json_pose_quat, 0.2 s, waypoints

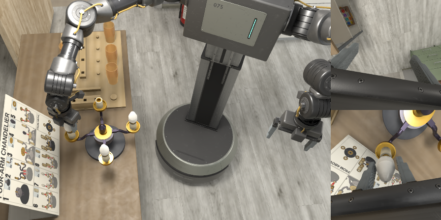R 610 -469 200, 0 0 -100, 14 99 0, 44. L 506 291 444, 0 0 -100, 0 100 0, 110. Base. Camera 1109 33 1369, -52 -13 -85, -34 94 6
{"right": {"position": [0.610, -0.469, 0.200], "rotation": [0.002, 0.068, 0.998, 0.000], "gripper": 0.044}, "left": {"position": [0.506, 0.291, 0.444], "rotation": [0.000, 0.000, -1.000, 0.000], "gripper": 0.110}, "base": [0.000, 0.000, 0.000]}

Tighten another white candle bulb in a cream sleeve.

{"right": {"rotation": [0.000, -0.374, 0.927, -0.001]}}
